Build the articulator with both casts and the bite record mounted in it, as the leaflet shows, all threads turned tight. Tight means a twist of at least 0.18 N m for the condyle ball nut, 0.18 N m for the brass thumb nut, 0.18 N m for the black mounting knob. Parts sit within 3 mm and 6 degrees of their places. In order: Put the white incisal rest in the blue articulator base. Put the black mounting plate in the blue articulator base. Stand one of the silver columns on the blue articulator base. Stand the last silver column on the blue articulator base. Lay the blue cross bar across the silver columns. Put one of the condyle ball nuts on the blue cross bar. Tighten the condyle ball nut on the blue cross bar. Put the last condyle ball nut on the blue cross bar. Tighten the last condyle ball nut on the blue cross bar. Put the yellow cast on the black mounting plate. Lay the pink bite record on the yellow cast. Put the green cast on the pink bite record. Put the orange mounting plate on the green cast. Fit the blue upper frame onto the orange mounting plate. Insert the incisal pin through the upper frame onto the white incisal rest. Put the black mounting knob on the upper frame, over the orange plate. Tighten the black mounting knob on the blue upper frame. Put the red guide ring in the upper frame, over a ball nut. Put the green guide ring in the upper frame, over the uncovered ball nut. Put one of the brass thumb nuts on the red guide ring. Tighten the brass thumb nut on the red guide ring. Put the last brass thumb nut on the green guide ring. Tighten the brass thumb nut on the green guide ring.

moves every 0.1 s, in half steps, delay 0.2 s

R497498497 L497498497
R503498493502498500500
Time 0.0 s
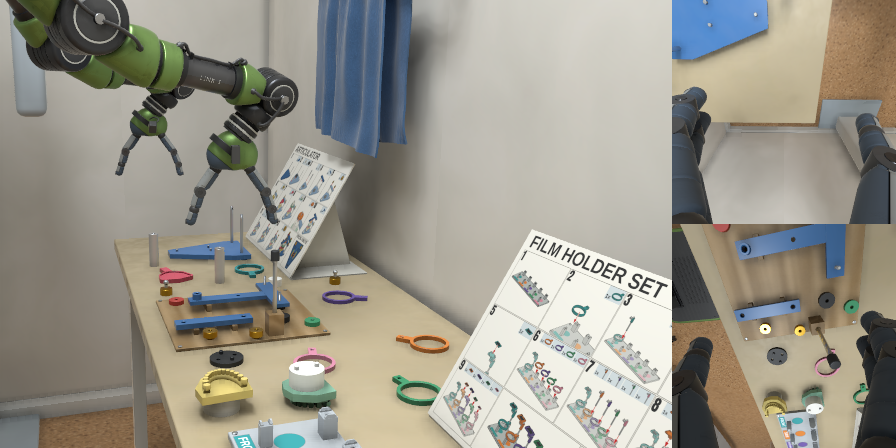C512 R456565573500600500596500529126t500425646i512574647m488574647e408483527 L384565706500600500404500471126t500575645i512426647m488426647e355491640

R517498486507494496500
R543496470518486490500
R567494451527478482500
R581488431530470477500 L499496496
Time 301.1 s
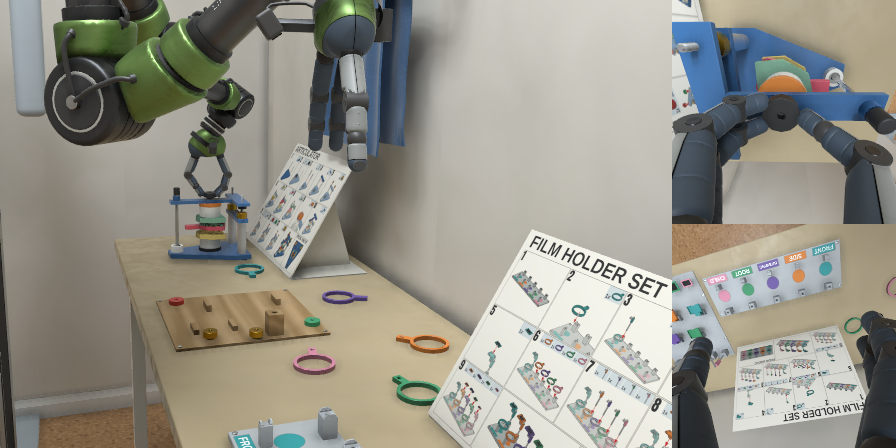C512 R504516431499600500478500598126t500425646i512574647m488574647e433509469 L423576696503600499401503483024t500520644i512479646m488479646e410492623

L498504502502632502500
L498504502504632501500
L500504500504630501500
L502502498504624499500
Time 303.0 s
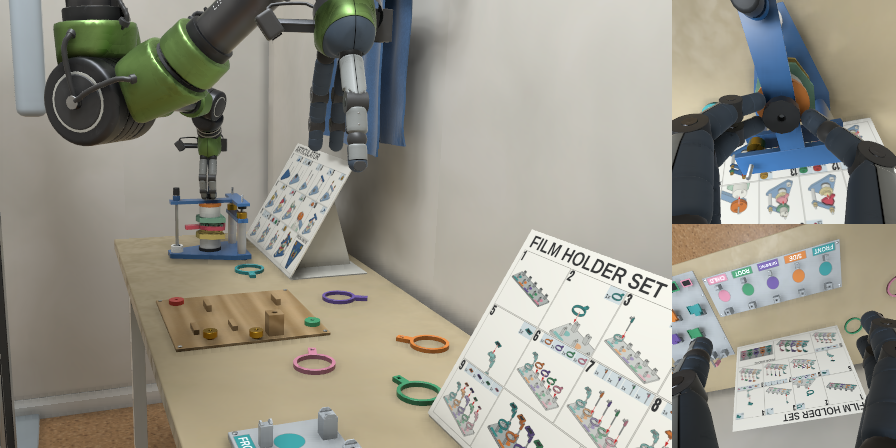C512 R504516431499600500478499598126t500425646i512574647m488574647e433509468 L423576697500600498494502600032t500525645i512475646m488476646e400505599

Lt500502500i500499500
L500496498500490500500
L498490500500464500500
L496488501500432500500t500501501
L494490501500402500500
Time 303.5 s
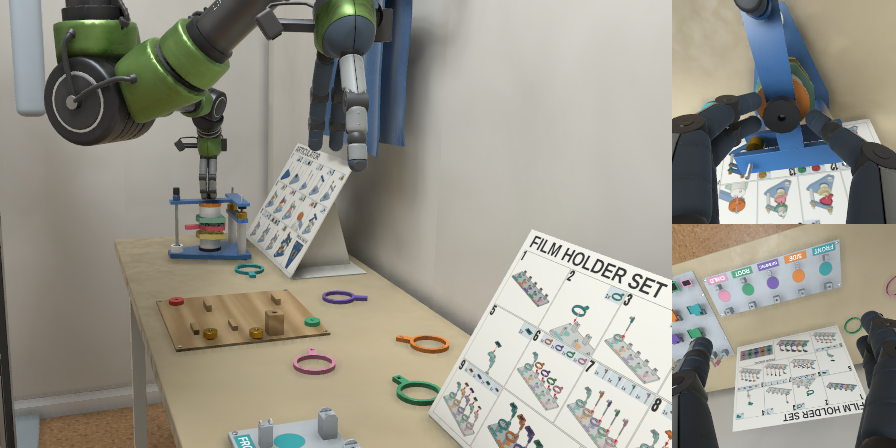C512 R504516431499600500478499598126t500425646i512574647m488574647e433509469 L423576697500600498490502600038t500528645i512473646m488473646e400505599

L496494499500384500500
L495496497500374502500
L495496497500372502500
L495496497500370502500
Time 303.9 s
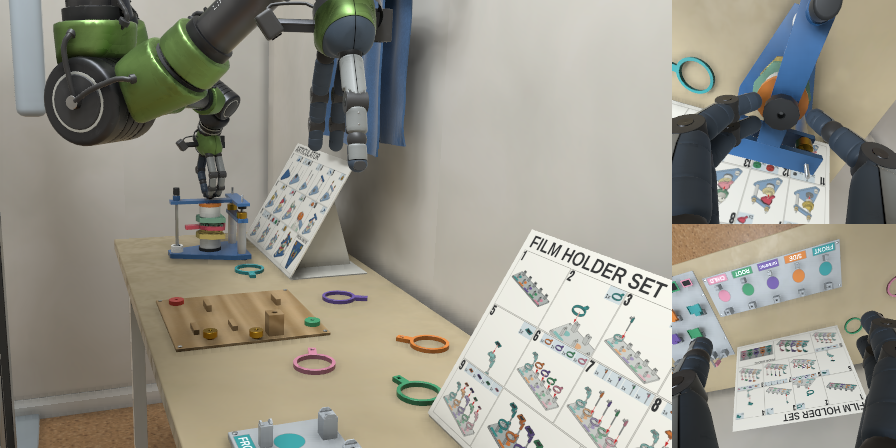C512 R504516431499600500478499598126t500425646i512574647m488574647e433509469 L423575697502600498436503577039t500529646i512472646m488472646e403503604

L497498495500370502500
L497498495498370500500
L499498494498370500500
L499496494498370500500
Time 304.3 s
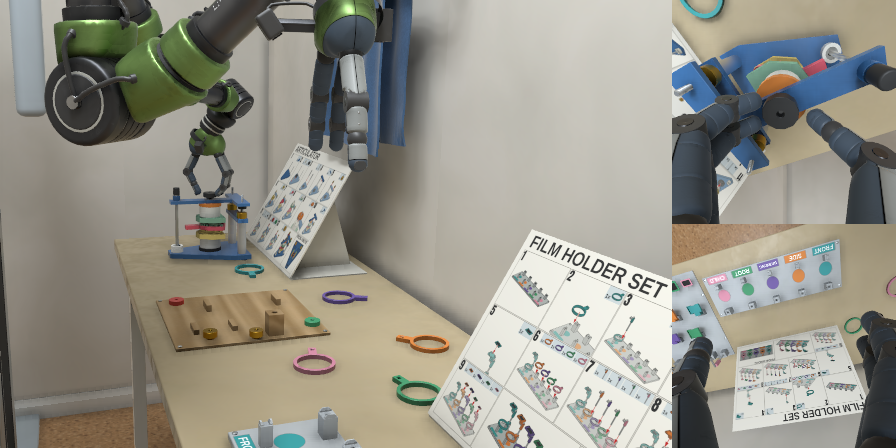C512 R504516431499600500478499598126t500425646i512574647m488574647e433509469 L423575696502600501400502507039t500529646i512472646m488472646e408497615

L500496492498372500500
L500496492498372498500
L501496494498372498500
L501496496498370498500
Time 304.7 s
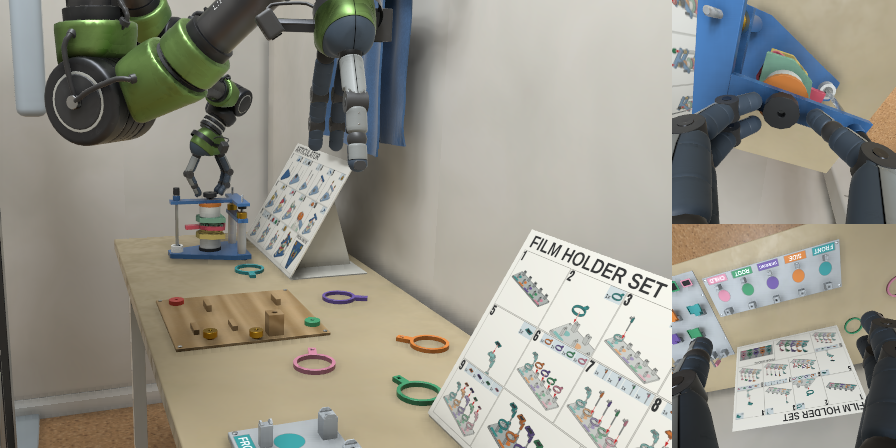C512 R504516431499600500478499598126t500425646i512574647m488574647e433509469 L423575696501600502426502433039t500529646i512472646m488472646e410488629

L503496495498370498500
L503498495500370498500
L503498497500370498500
L503498497501370496500
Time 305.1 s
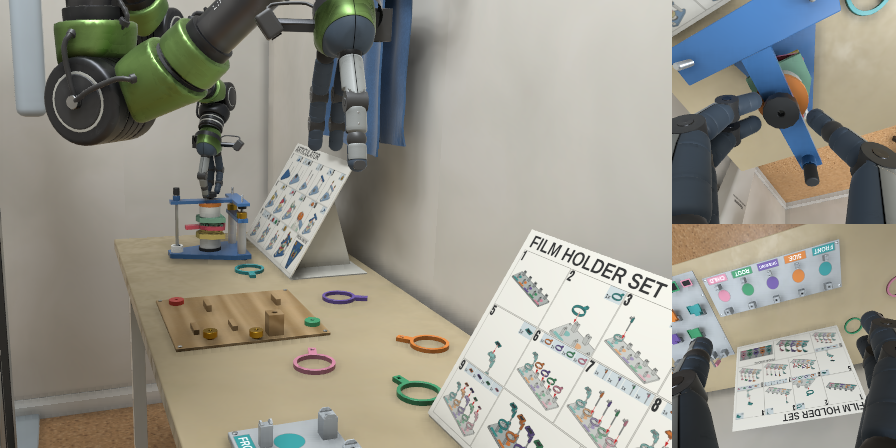C512 R504516431499600500478500598126t500425646i512574647m488574647e433509469 L423575696499600502496502400039t500529646i512472646m488472646e407483635

L504498499501370496500
L504498499502372498500
L502498502502372498500
L500498502502370498500
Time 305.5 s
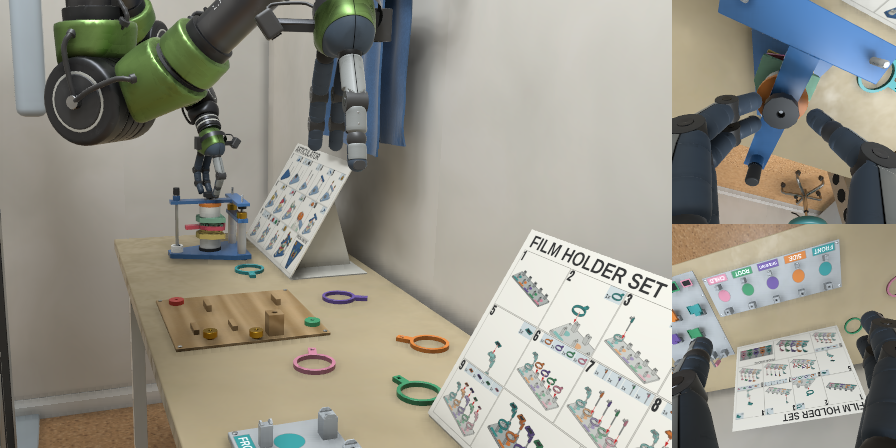C512 R504516431499600500478500598126t500425646i512574647m488574647e433509469 L424575696498600501569502428039t500529646i512472646m488472646e401490628

L500498502502370498500
L500498502504370499500
L498498502504370499500
L498498500504370499500
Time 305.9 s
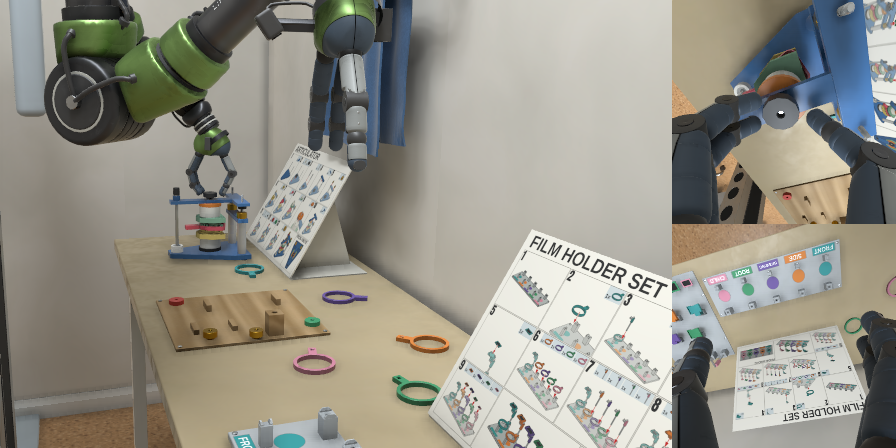C512 R504516431499600500478500598126t500425646i512574647m488574647e433509469 L424575696497600498600503499039t500529646i512472646m488472646e397498616

L496498501504378499500
L496502501504396499500
L498502500504424499500
L498502500504458501500
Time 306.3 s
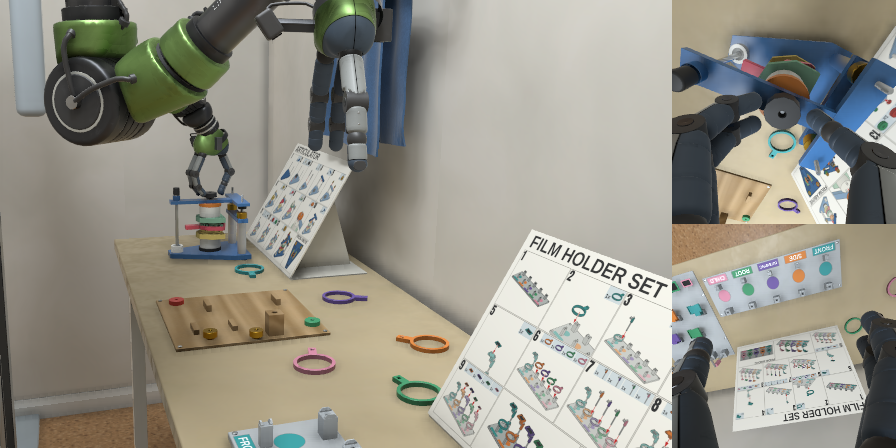C512 R504516431499600500478500598126t500425646i512574647m488574647e433509469 L424575697499600497572503570039t500529646i512472646m488472646e397504603

hold
hold
hold
L497498497500500500500
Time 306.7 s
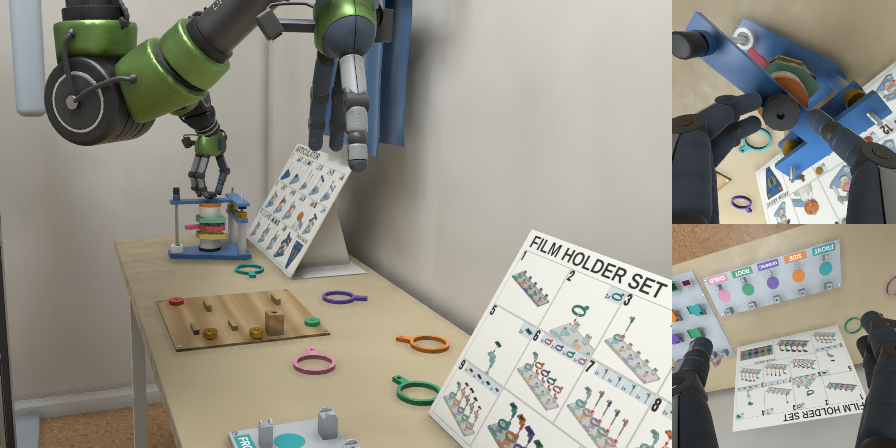C512 R504516431499600500478499598126t500425646i512574647m488574647e433509468 L424576697499600499551502586039t500529646i512472646m488472646e397505600

hold
Lt500495500i500505500m500504500
hold
Lt500495500i500505500
Lt500495500i500505500m500504501
Lt500496500m500504501
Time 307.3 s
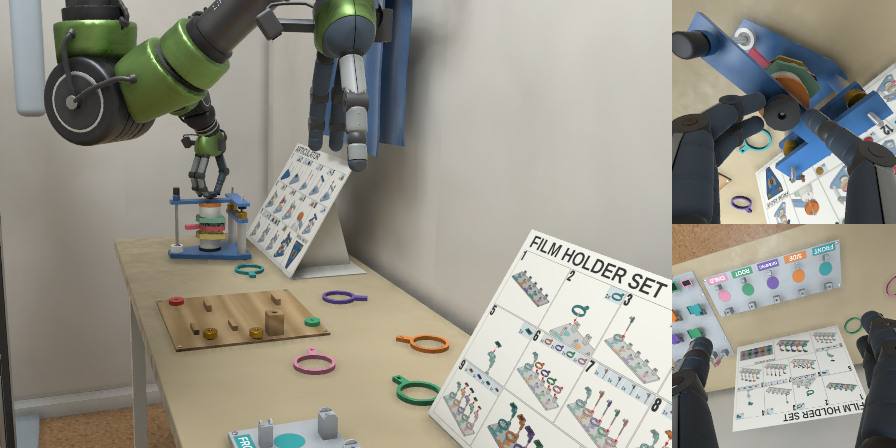C512 R504516431499600500478499598126t500425646i512574647m488574647e433509469 L424575697499600499551502586032t500525646i512476646m488475646e397505599

Lt500499500i500499500m500504500
Lt500491497i500507498m500505498
Lt500483493i500514496m500511496
L500500500500518500500
L502502500500556500500t500486495i500512497m500510497
L504504499500594500500
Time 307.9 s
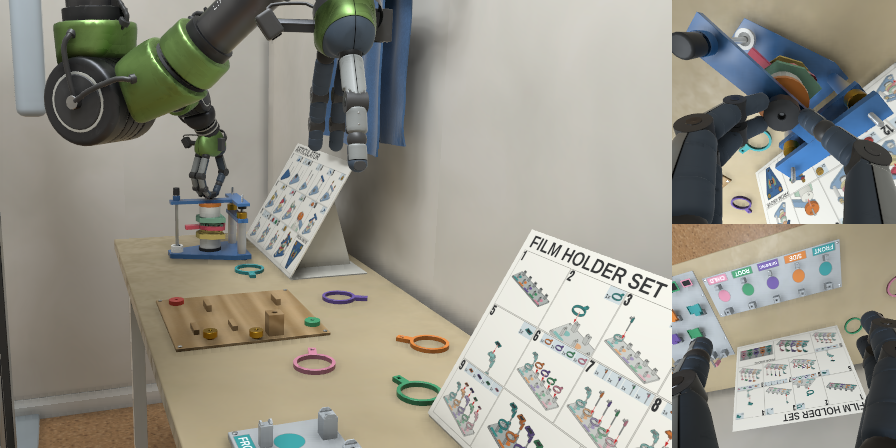C512 R504516431499600500478499598126t500425646i512574647m488574647e433509469 L424576697499600499552502585025t500521645i512479646m488479646e397505599

L503504497500618498500i500512496
L503504497500628498500t500485494i500514495m500512496
L503504495500630498500t500483494i500515495m500514496
L503504495498632498500t500481493i500517495m500515495
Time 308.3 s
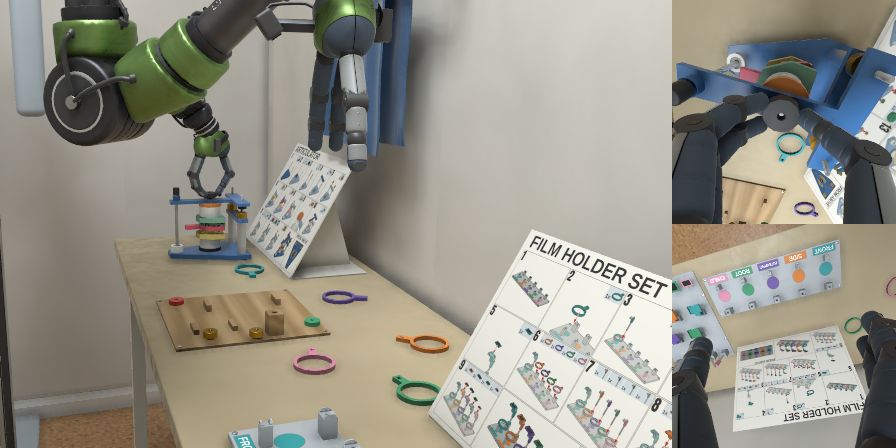C512 R504516430499600501478499598126t500425646i512574647m488574647e433509469 L424576697497600499590503545025t500521645i512479646m488478646e397503605

L501502494498632498500t500480492i500518494m500516494
L501502494498632498500
L498502492498632498500
L498502492496632499500
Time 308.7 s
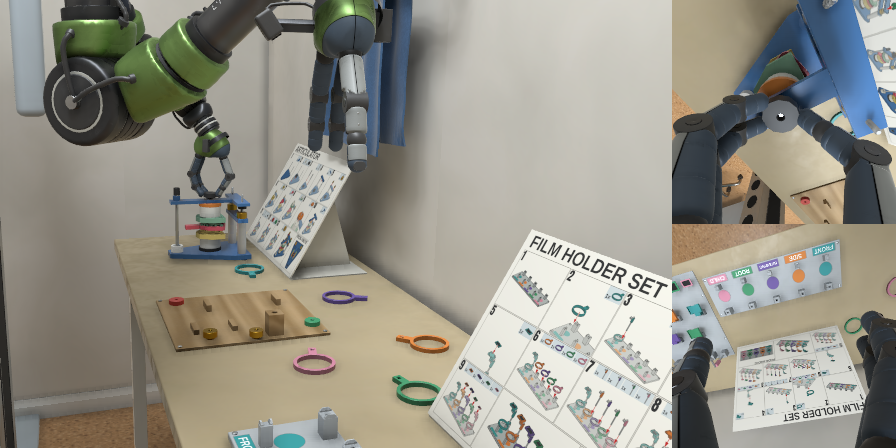C512 R504516431499600500478499598126t500425646i512574647m488574647e433509468 L424576696497600502594503466024t500520644i512479646m488478646e398497618

L496502493496632501500
L496502493496632501500t500480492i500519493m500517494
L494502493496632501500
L495502495496632501500
